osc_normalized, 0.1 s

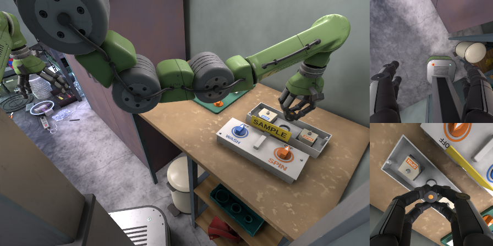R 147 -735 85, 0 1 -100, 16 99 1, 1, tips 20 -8 145, 18 9 145, -18 5 144, -18 -7 144. L 430 160 107, 0 0 -100, 0 -100 0, 126, tips 18 74 147, 18 -74 147, -18 -74 147, -18 74 147. Base. Camera -286 -339 524, 72 -6 -70, -13 -99 -5

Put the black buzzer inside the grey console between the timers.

[0.002, 0.000, -0.007, 0.000, 0.000, 0.000, 1.00, 0.000, 0.000, 0.000, 0.000, 0.000, 0.000, 0.000, 0.000, 0.000, 0.000, 0.000, 0.000, 0.002, 0.001, -0.001, 0.000, 0.000, 0.000, -1.00, 0.000, 0.000, 0.000, 0.000, 0.000, 0.000, 0.000, 0.000, 0.000, 0.000, 0.000, 0.000, 0.000, 0.000, 0.000]
